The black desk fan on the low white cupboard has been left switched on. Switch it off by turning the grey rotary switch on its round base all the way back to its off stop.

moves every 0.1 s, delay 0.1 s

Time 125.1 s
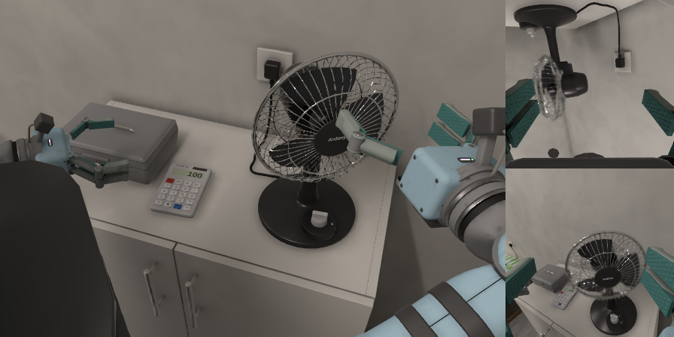C543 R541580356473507596595520525120e504594277 L439639414590516540462489592120e347587378

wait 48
L506503501494496499460
L512506501488492497460
L517508499483490496460
L520510497478489494460
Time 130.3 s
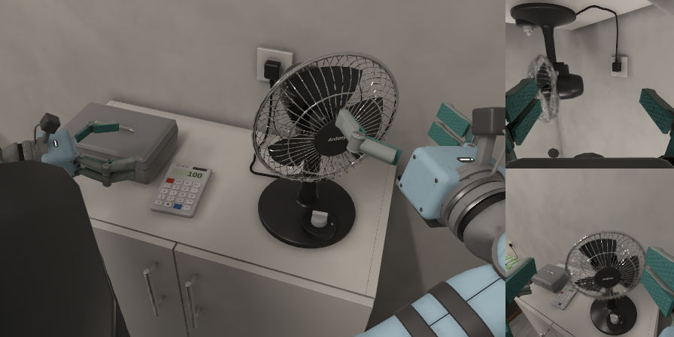C543 R541580356473507596595520525120e504594277 L443640415587518545454501589101e349593373

L523510494475490492460
L525510492474491491475
L526509490474493489500
L527507489474495488500
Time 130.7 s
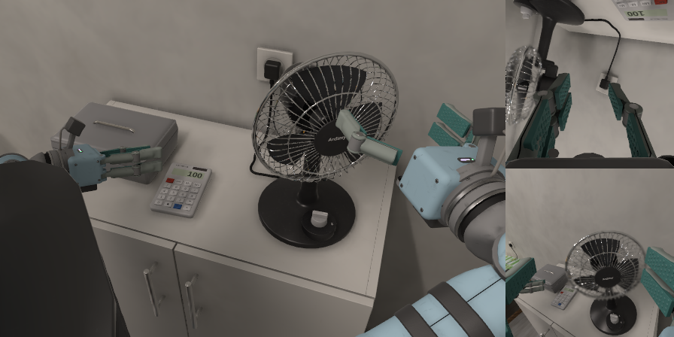C543 R541580356473507596595520525120e504594277 L454645412583525550444538574046e357603364

L527505489474495487500
L525504490476495487500
L525504491477495487500
L526503492476495486500
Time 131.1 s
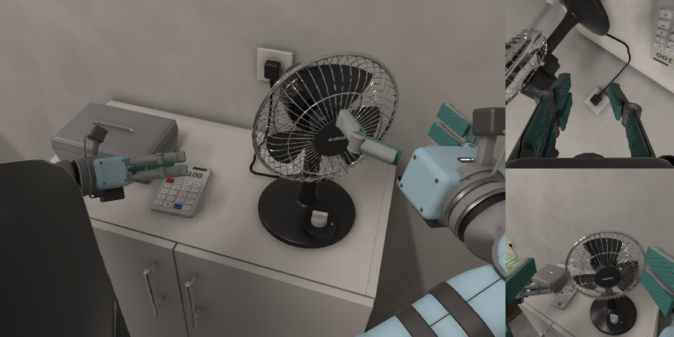C543 R541580356473507596595520525120e504594277 L466647407584527548450572548046e367611358

L524503494476495486500
L523505496476495487500
L522507497476494487500
L521508497476494488500
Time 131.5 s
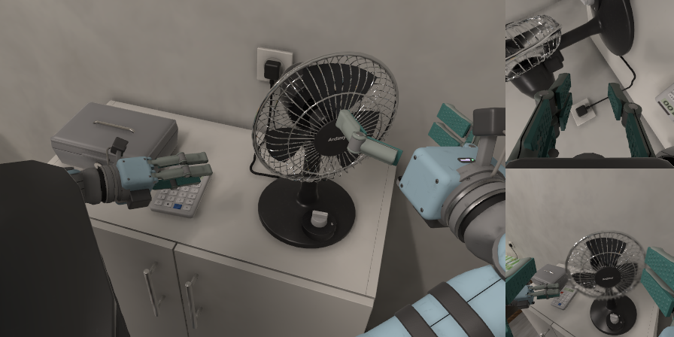C543 R541580356473507596595520525120e504594277 L477648405585526546464592514046e377616354

L520510497475494489500
L520512497475494490500
L520514497474495491500
L520514497474496492500
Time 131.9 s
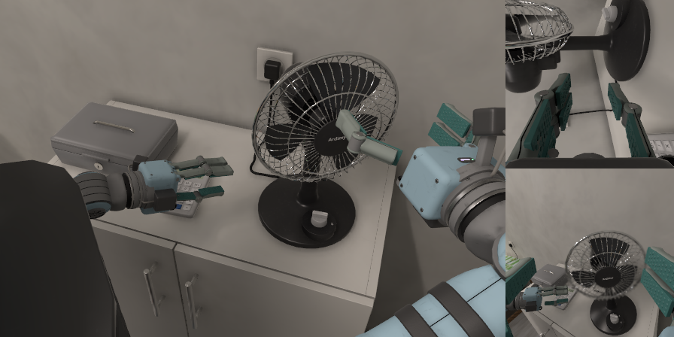C543 R541580356473507596595520525120e504594277 L487652403585528544481595476046e387619353

L521515495473496493500
L522515494472497494500
L522514494471498495500
L522513494470499495500
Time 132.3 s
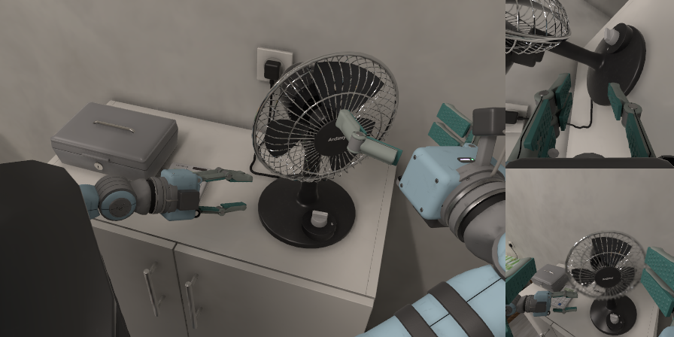C543 R541580356473507596595520525120e504594277 L497659401586535536493579439046e397621355

L521512494470500496500
L520509496470501496500
L516505500473502497500
L513501503477502497500
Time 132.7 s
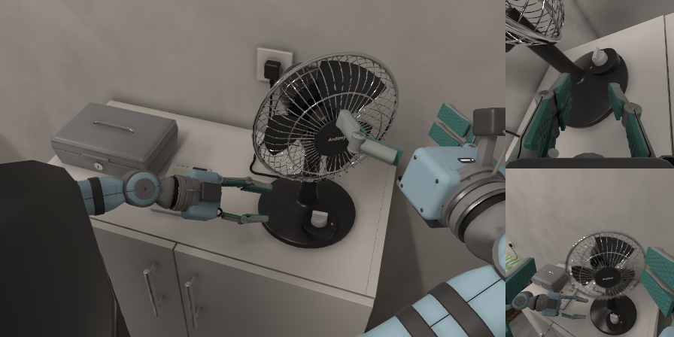C543 R541580356473507596595520525120e504594277 L506663399589541519498546411046e405620363

L509499504482501498500
L505498504488501499500
L502499502494501500500
hold
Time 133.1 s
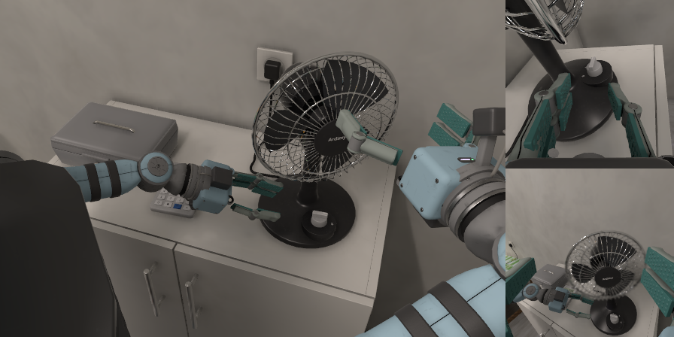C543 R541580356473507596595520525120e504594277 L510662401590542508497523403046e408619368

hold
hold
hold
hold
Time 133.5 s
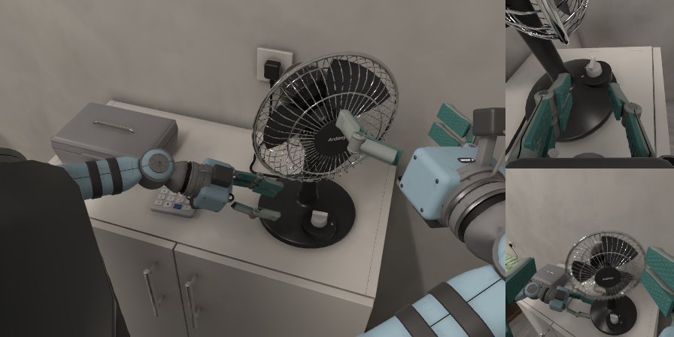C543 R541580356473507596595520525120e504594277 L510662401590543507497523403046e408619368

hold
hold
hold
hold
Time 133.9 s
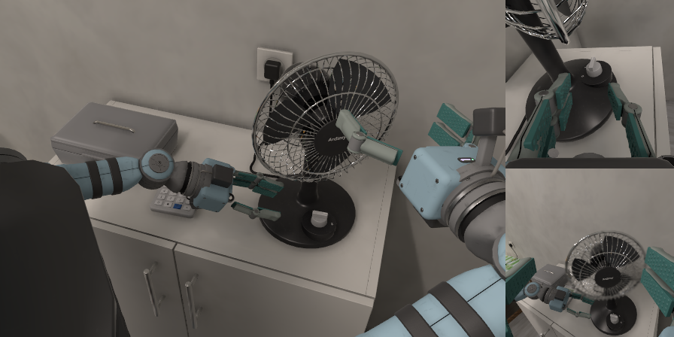C543 R541580356473507596595520525120e504594277 L510662401590543507497523403046e408619368

hold
hold
hold
hold
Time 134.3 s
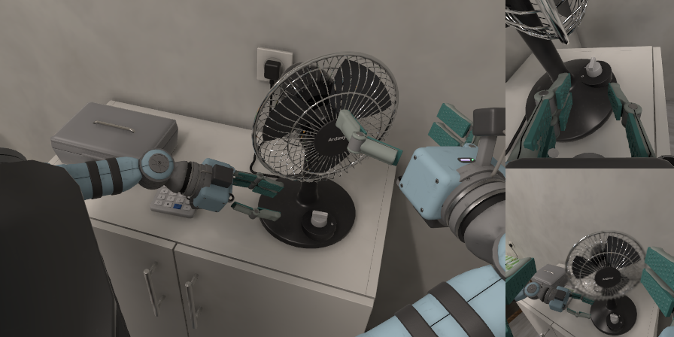C543 R541580356473507596595520525120e504594277 L510662401590543507497523403046e408619368

hold
hold
hold
hold
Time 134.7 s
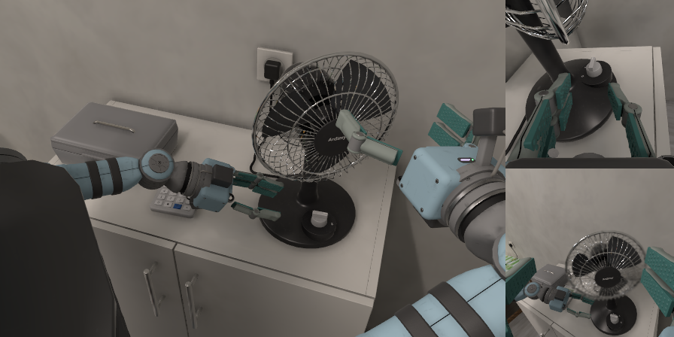C543 R541580356473507596595520525120e504594277 L510662401590543507497523403046e408619368

hold
hold
hold
hold
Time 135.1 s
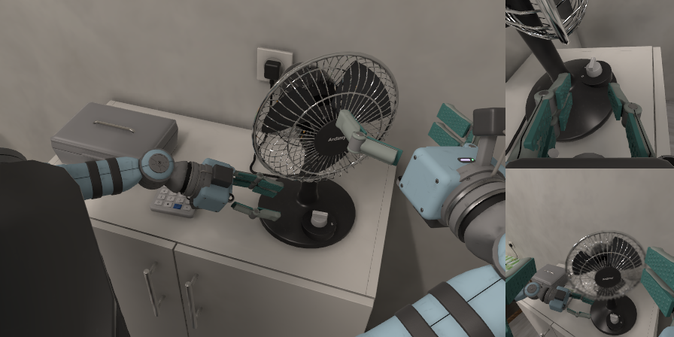C543 R541580356473507596595520525120e504594277 L510662401590543507497523403046e408619368

hold
hold
hold
hold
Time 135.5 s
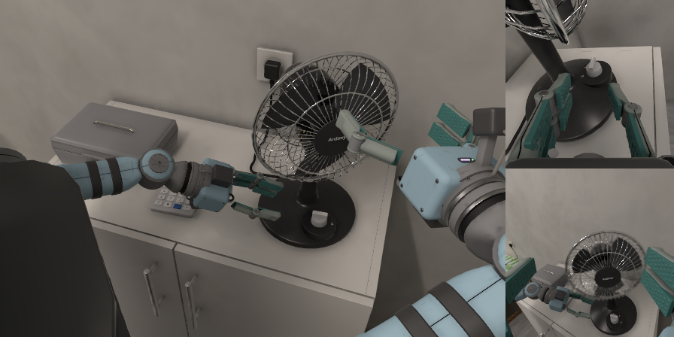C543 R541580356473507596595520525120e504594277 L510662401590543507497523403046e408619368

hold
hold
R500499500
Re501503500 L500499500e498505500
